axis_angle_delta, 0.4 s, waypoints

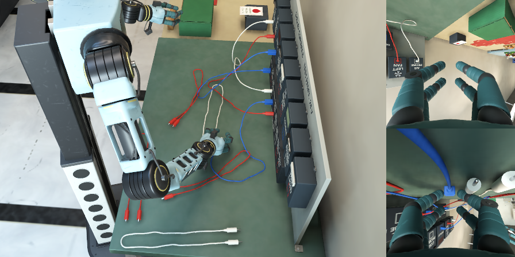R 401 -93 29, 54 65 -53, -77 64 0, 23, tips 18 -20 131, 19 20 131, -19 20 131, -19 -20 131. L 348 422 227, 87 32 -38, -34 94 0, 18, tips 19 17 131, 19 -17 131, -19 -17 131, -19 17 131. Base. Camera 109 -920 1112, 14 63 -76, 97 -23 0

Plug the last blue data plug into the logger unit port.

right position: 0.0 0.0 0.1; rotation: -0.40 -0.22 -0.89 0.3; gripper: 1.8; thumb: 0.0 0.4 0.0; index: 0.0 -0.4 0.0; middle: 0.0 -0.4 0.0; ring: 0.0 0.4 0.0
left position: 0.0 0.0 0.0; thumb: 0.0 0.1 0.0; index: 0.0 0.0 0.0; middle: 0.0 0.0 0.0; ring: 0.0 0.0 0.0
base: 0.0 0.0 0.0
